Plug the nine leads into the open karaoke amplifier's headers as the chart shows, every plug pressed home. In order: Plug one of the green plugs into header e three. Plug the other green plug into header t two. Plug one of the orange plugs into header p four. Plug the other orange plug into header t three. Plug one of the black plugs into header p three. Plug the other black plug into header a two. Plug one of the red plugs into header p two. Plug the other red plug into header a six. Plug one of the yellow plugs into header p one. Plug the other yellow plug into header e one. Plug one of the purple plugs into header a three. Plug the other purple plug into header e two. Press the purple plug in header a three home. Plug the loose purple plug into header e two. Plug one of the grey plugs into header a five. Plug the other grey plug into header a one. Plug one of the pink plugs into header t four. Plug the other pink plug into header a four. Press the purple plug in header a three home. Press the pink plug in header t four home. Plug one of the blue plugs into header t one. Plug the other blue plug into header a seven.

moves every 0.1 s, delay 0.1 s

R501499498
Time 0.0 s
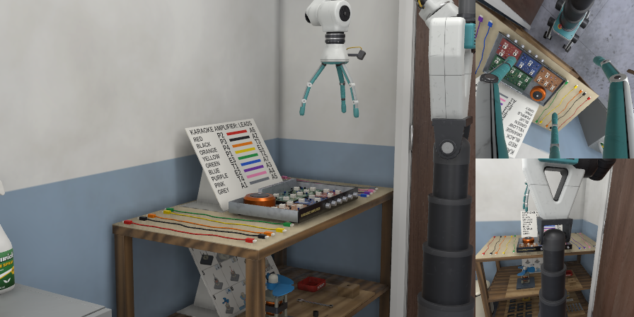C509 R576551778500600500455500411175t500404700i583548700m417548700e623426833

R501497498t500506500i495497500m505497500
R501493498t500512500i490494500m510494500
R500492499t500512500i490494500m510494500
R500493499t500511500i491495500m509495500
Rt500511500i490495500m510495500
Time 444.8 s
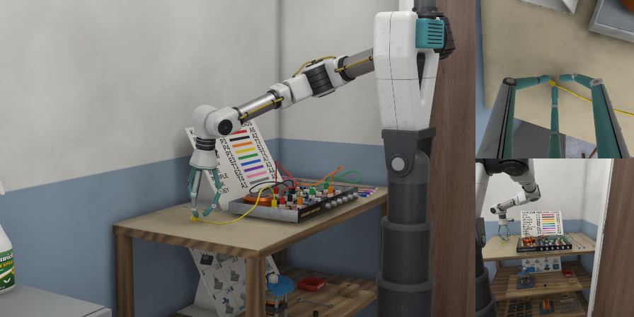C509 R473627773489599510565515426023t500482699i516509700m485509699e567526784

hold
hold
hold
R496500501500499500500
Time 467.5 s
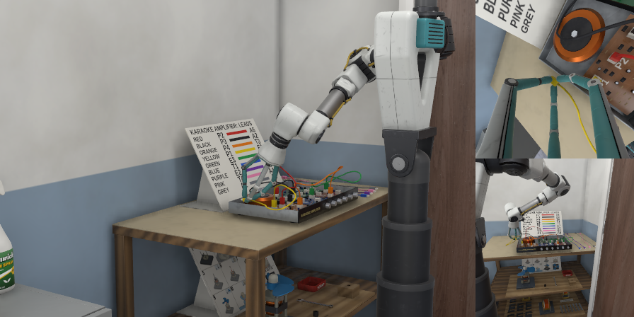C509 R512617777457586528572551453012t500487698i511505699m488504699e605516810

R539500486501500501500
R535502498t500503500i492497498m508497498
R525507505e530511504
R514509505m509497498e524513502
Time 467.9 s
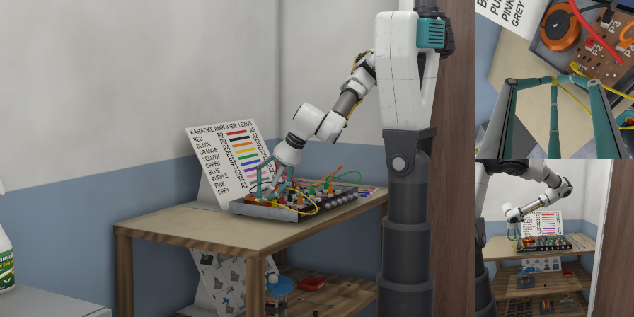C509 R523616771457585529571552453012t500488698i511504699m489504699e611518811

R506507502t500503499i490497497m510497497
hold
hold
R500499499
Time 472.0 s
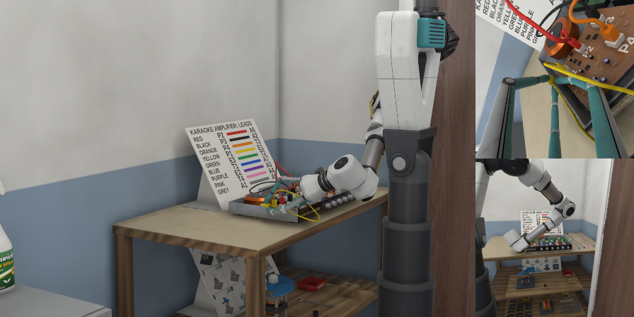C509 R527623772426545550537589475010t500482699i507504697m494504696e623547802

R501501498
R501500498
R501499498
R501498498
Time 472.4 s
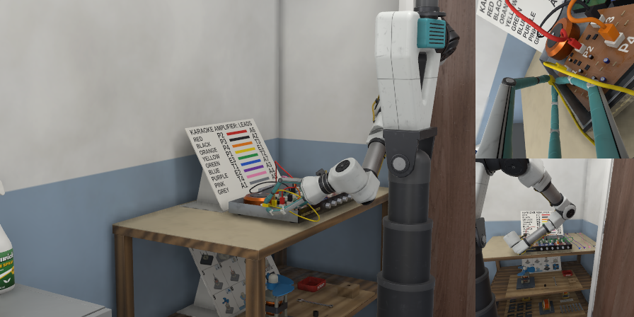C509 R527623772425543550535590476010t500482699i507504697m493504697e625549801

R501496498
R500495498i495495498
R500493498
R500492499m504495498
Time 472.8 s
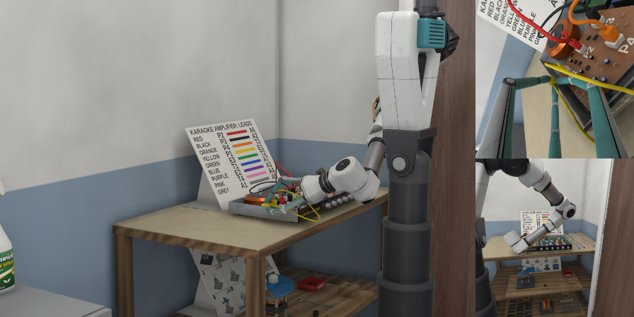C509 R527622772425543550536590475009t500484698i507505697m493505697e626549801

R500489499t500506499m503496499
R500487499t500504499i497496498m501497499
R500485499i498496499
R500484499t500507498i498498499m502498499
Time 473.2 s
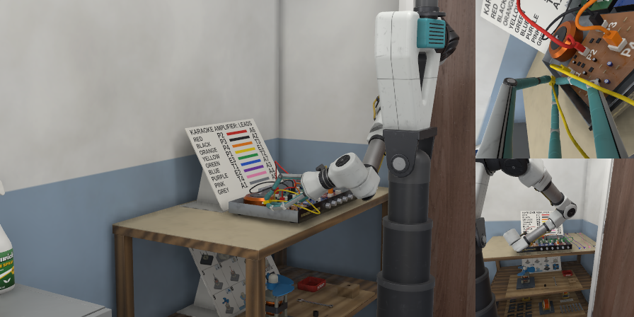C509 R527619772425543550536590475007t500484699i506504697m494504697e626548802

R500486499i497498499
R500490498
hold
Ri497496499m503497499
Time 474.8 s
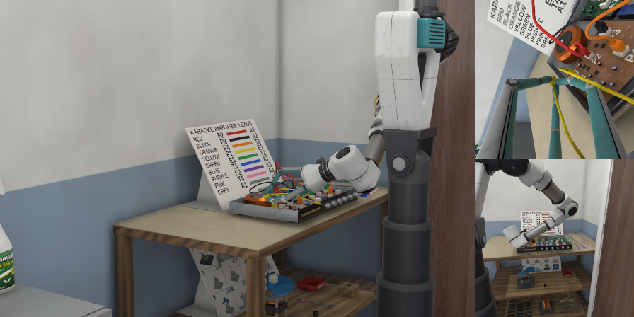C509 R527614772425544549536590474005t500487699i504505698m495505698e628546803

R503466503479506490500t500525490
R504463505473509487500
R506464506470511486500
R508464508469513486500
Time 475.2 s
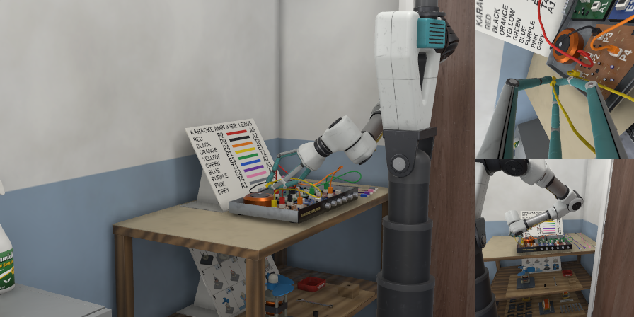C509 R529605774434563542542577452004t500488699i503505697m496505697e632537807

R511466510469516486500e520453515
R513467513470519487500e520453513
R516469517471521487500
R517471520473524488500
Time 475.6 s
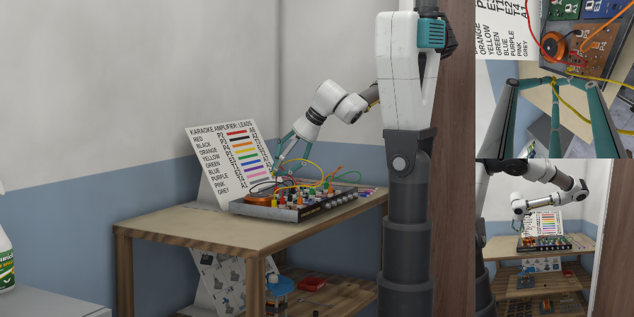C509 R533595777451583527540549422004t500488699i503505697m496505697e638523812

R519473522474526488500
R520476525476528489500
R521480528477529489500
R522486533480531490500
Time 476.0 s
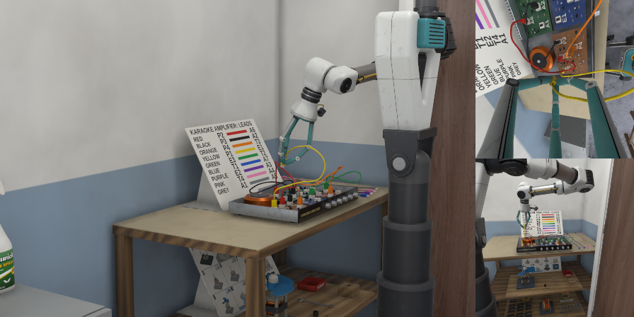C509 R541588784467594513518519404004t500488699i503505697m496505697e645511814

R523492537482532491500
R524500542485533492500
R523507546487534494500
R522519547489534495500
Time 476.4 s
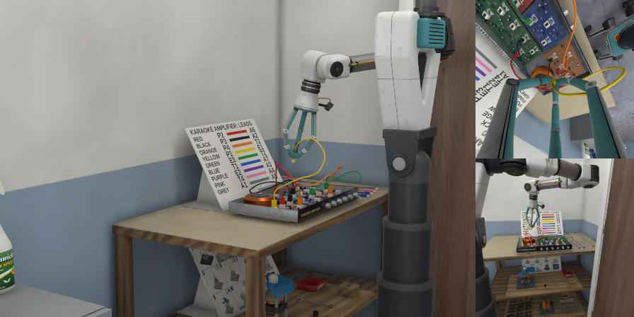C509 R549586796479598503483499401004t500488699i503505697m496505697e652506813

R519531544491533496500
R513546533494526497500
R506556521496518498500e496510500
R502558510498510499500e491512501
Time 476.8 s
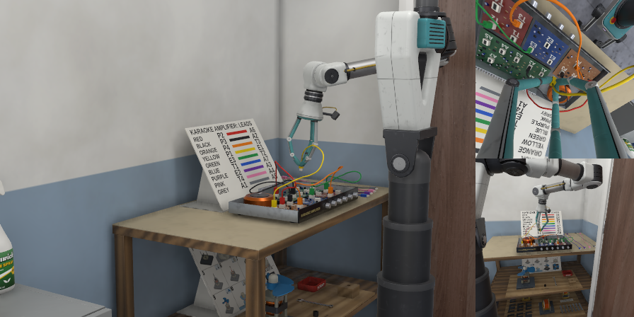C509 R555597809483599499451491414004t500488699i503505697m496505697e657507812

R500552503e492514500
R500540500501502500500e493512500
R501529498501501500500e496512499
R501517498e497505500
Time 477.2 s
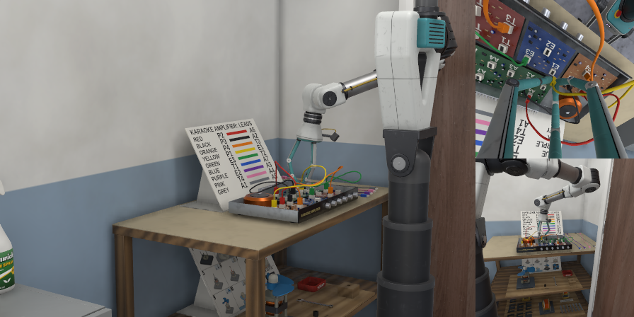C509 R555614811484599498445490417004t500488699i503505697m496505697e653511812

Re500502500
R500501499
hold
hold
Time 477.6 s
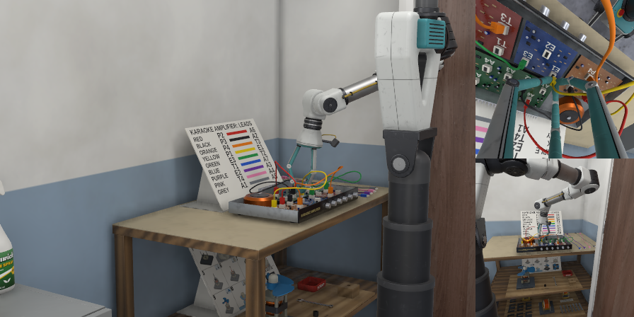C509 R555617811484599499445490417004t500488699i503505697m496505697e652512813

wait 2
R500499498504499499500t500528488i471480483m529481483
R500499498507499498500t500529487i470479482m530480482
R500501497507498497500
R500501498504499498500i470479481
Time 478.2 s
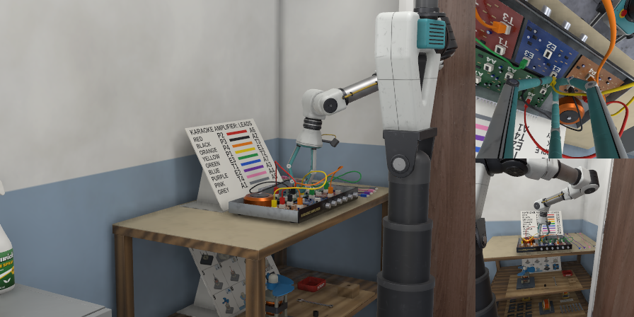C509 R555617812485599502445493417004t500488699i503505697m496505697e652513813

R500503498
R500504499
R501505499
R500505499
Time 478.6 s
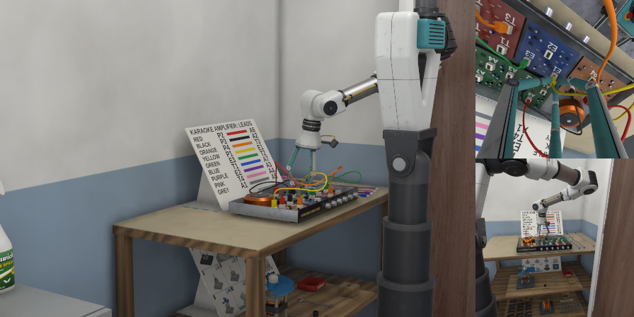C509 R555618812487599505446497416004t500488698i503505697m496505697e650514813

R501506498
R501508498
R501509499i470479482
R501511499
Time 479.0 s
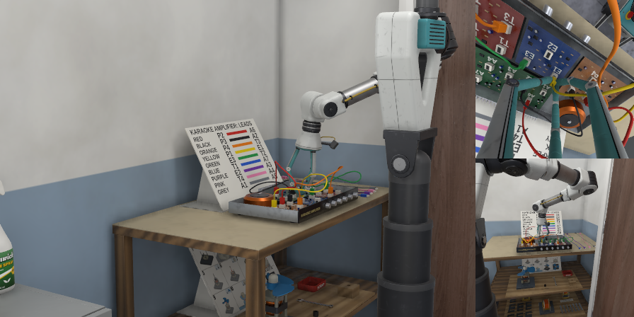C509 R555619812486599505446497416003t500488698i503505697m496505697e650514813

R500511499
R500511498
hold
R501506498
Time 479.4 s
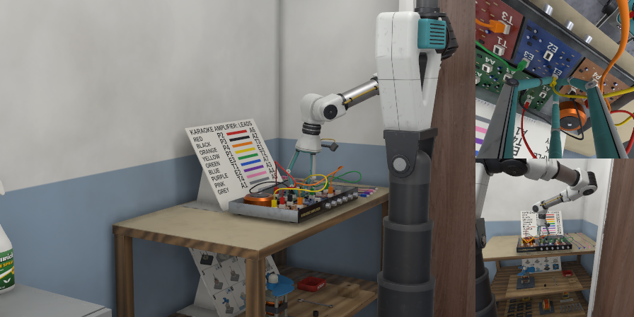C509 R555621812487599505446497416003t500489698i503505697m496505697e649515813

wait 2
R501503498t500522492i478483488m523484488
R501501498t500519493i481485490m519486490
R501500498t500513496i488490494m512490494
Rt500501499i502498499m498498499
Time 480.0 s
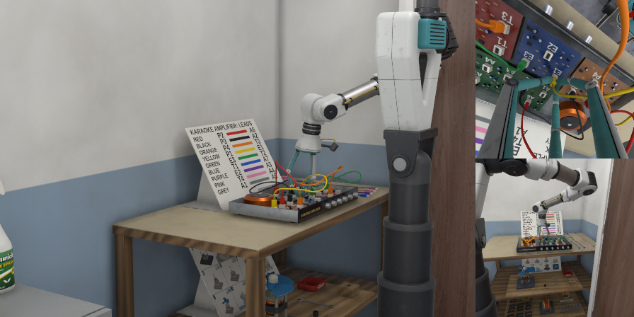C509 R555621812486599505446497416004t500488698i503505697m496505697e650515813

Rt500494501i512503502m489504502
Rt500493501i513504502m488504502
Rt500493502i513504503m489504503
Rt500497501i505502501m496502501
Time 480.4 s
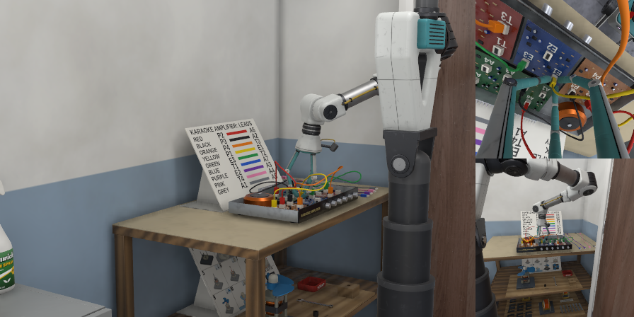C509 R555621812487599505446497416019t500483699i513508699m487508699e650515813

Ri501500500
R500497499t500498500i501501500m498501500
R500493499t500493500i506504500m493504500
R500487499t500491500i508505500m492504500
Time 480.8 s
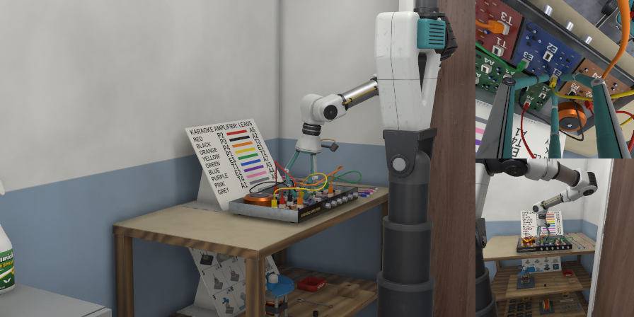C509 R555621812487599505446497416030t500478700i518510700m481511700e650515813

R500481498
R500476498
R500473498
R500470499
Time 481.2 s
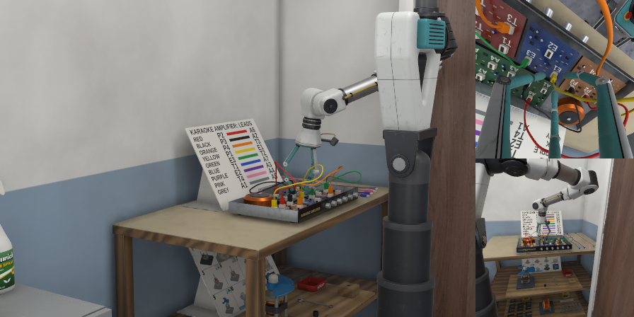C509 R555616812487599505446497416046t500470700i525515700m474514700e651513813

R500467498
R501464499
R500460498
R500458498
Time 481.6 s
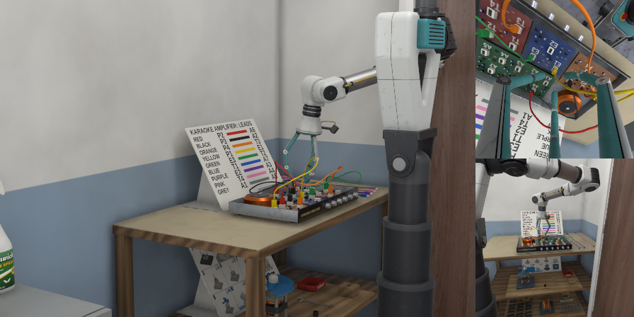C509 R555605812486599505446497416047t500470700i525515700m474514700e653510813

R500453498
R501453499
R501463499
R500479498
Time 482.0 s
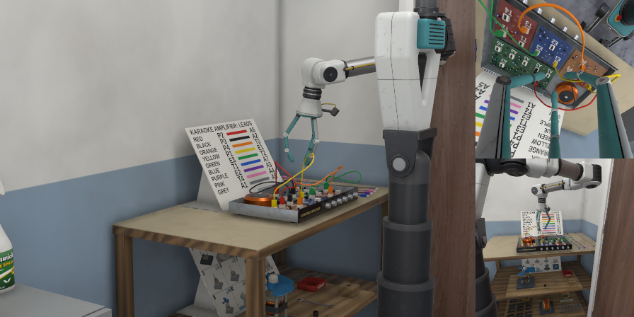C509 R555591812486599505446497416047t500470700i526515700m474514700e655506813

R500492498
hold
hold
hold
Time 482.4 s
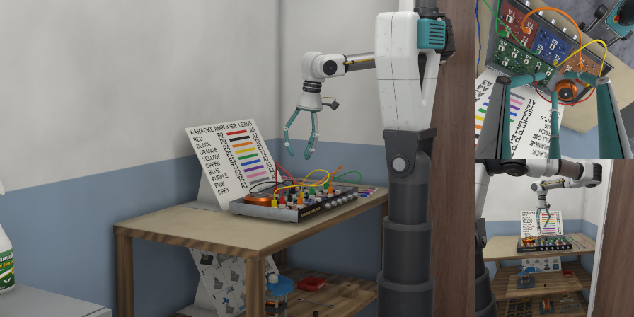C509 R555588812487599505446497416047t500470700i526515700m474514700e656505813

R500495499t500502500i499500500m501500500
R501479500500501500500t500506500i494497500m505498500
R503462504500504500500i491495500
R509456518498513500500t500506500i495497500m505497500e511484498
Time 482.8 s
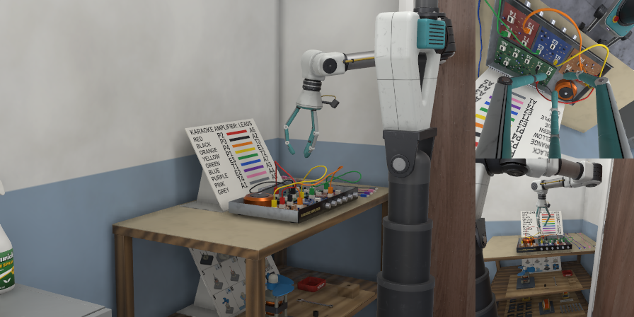C509 R555585812487599505445497416039t500474700i522513700m477513700e656505813

R516462534497522499500t500506500i496497500m505497500
R522475548495531498500t500503499i497498499m503498499
R525486556495535498500t500506498i491495498m508495498
R527494559495538498500t500501500i499500500m501499500
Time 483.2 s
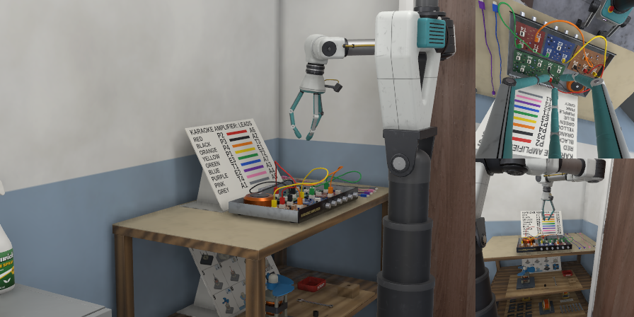C509 R560574823489599504427494432026t500481699i516509699m483510699e660500812

R526499560496538498500i502501501
R526502560496538498500t500498501
R526504560496537498500
R525505561497536498500
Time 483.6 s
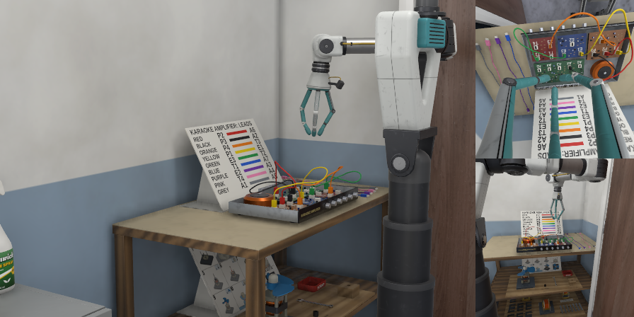C509 R569574843492600502405493469024t500481700i516509700m484509699e662500811

R525507561498535497500
R524508561498534497500e485502504
R523510561499533497500e480501505
R522510562499532498500
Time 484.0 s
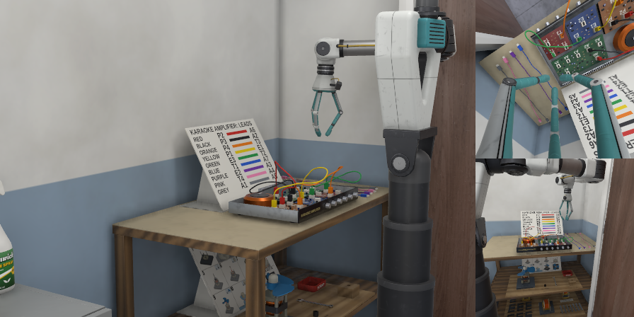C509 R578576863496600500400496508025t500481700i516509700m484509699e660501812

R522510561500531497500
R520509555500528498500
R518508546500524498500
R514506535501519498500
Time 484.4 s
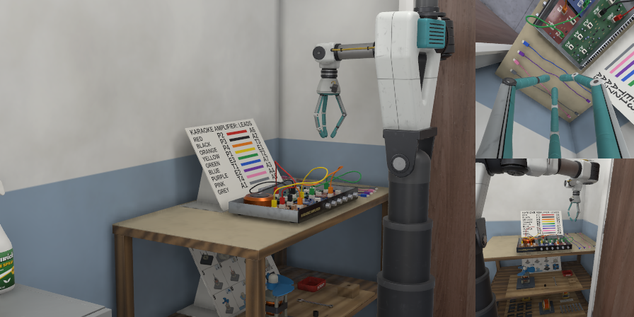C509 R585580883498600499409499541025t500481700i516509700m484509699e650501814

R510504525501514499500
R506502513501508499500
R503500505
hold
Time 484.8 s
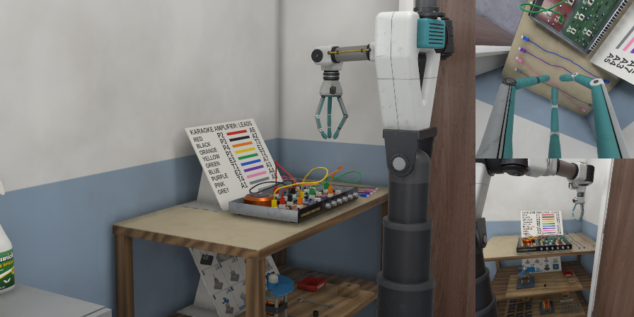C509 R589582891500600499416500555025t500481700i516509700m484509699e643503815

hold
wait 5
R500497497
hold
hold
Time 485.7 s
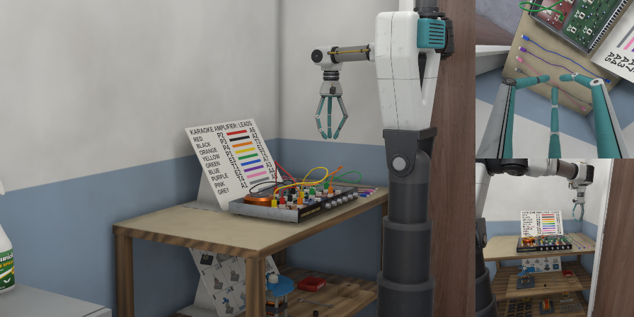C509 R589582892500600500416500555025t500481700i516509700m484509699e643503815

hold
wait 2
R499496499501499500500
R496492501502497500500
R492487504503493500500
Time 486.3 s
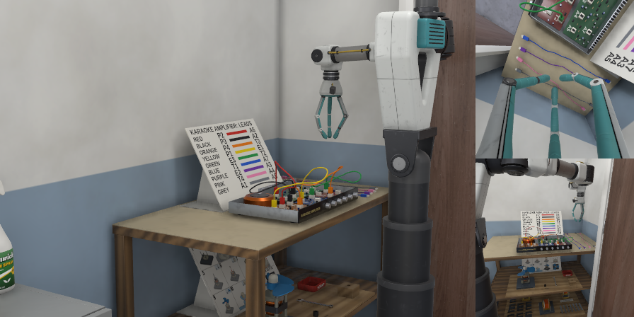C509 R589582892500600500416500555025t500481700i516509700m484509699e643503815

R488482507504490500500e484503500
R484476511506487500500e481505500
R482472513507484500500e479504500
R481469514508481500500e476506501
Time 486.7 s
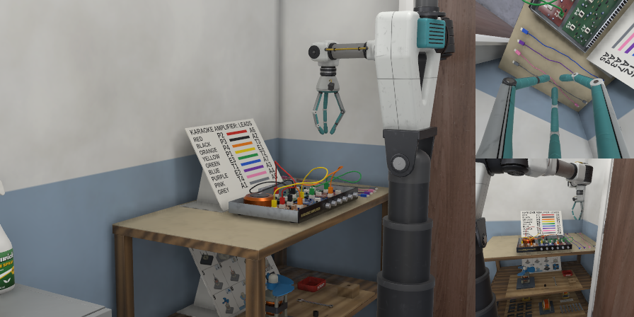C509 R585577895499600504412498547025t500481700i516509700m484509699e640503815

R480466515508479500500e474507499
R481465514508478499500e471508499
R483466513508478498500e469508499
R486467512508477497500e469508498
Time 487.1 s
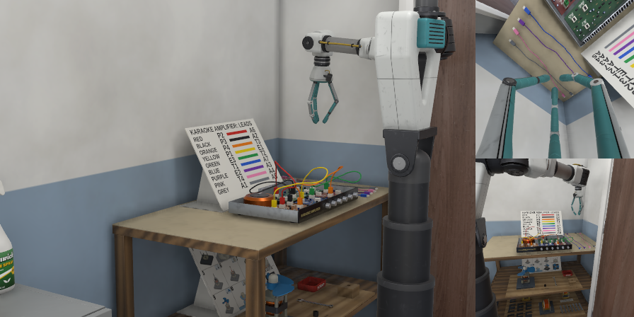C509 R579567901498599512403494525025t500481700i516509700m484509699e633504816

R490471510507477497500e469510497
R495476508505477496500e468510495
R500484505504477496500e468514496
R504491503502478495500e468512494
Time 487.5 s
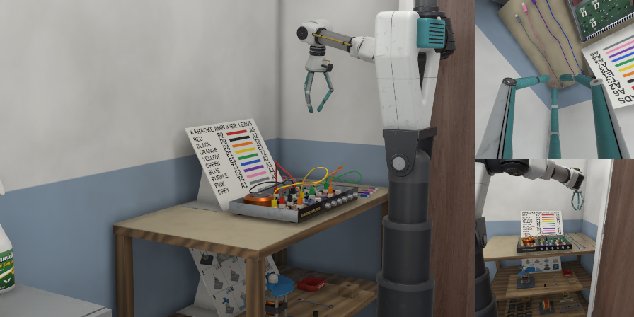C509 R574557906496598519400496499025t500481700i516509700m484509699e625507815

R507499501501480495500e470513493
R511506499500482495500e470513493
R514513496498484495500e472513491
R517521493497485495500e474514493
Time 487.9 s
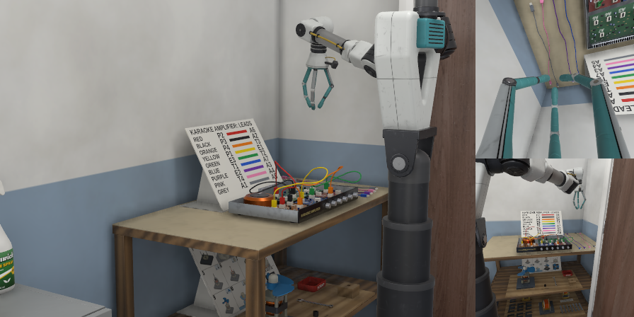C509 R576556908496598519403501476025t500481700i516509700m484509699e616513813

R519528489495486495500e476514492
R520534485493486495500e477513491
R519539481492487495500e478513491
R518541478491487495500e481510492
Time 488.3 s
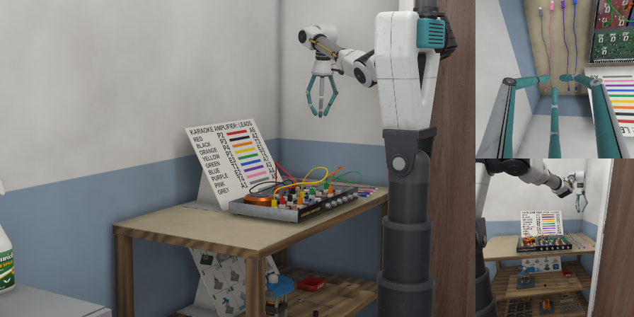C509 R582564906498599514409504460025t500481700i516509700m484509699e609519811

R516543474490488495500e484510493
R515542472489488496500e487508493
R513541471489489496500e488507494
R511537472490489497500e490506495
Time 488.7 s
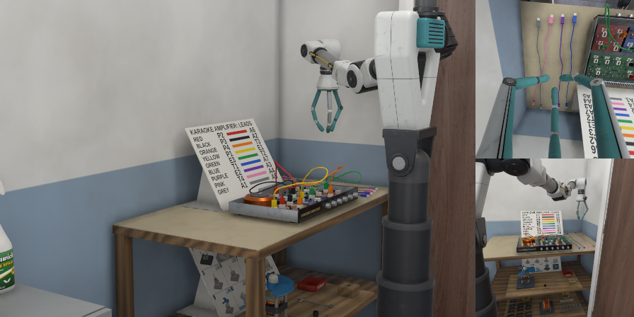C509 R588579898501600502415502447025t500481700i516509700m484509699e604525807

R510533473491490497500e491504496
R507527476492492498500e493501497
R506521479493494498500e495497499
R504515483495495499500e497497501
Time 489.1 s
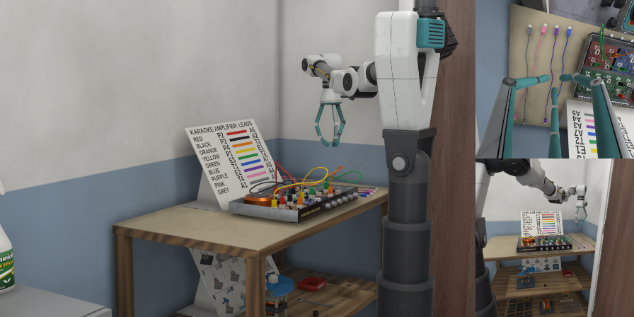C509 R591590890504600492422498438025t500481700i516509700m484509699e601529805

R503508488
hold
R501500495
hold
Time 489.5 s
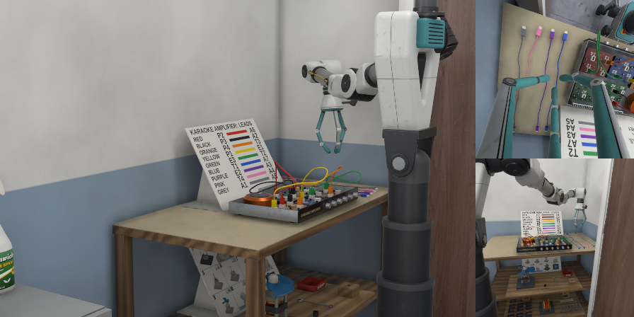C509 R592595886505599487425496434025t500481700i516509700m484509699e599531804

hold
hold
R501497497500500500500
hold
hold
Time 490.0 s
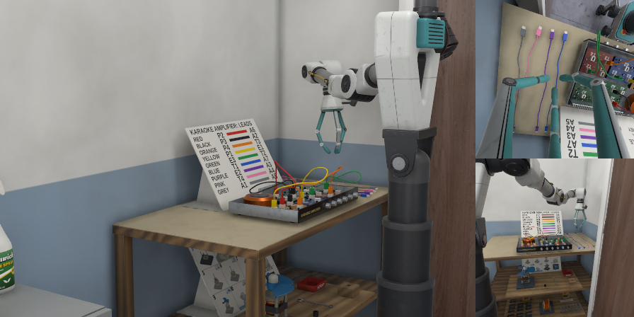C509 R592595886505599487425496434025t500481700i516509700m484509699e599531804

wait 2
R501497497
R501494500502502500500
R502490504503505501500
R503485509505509502500e499485504
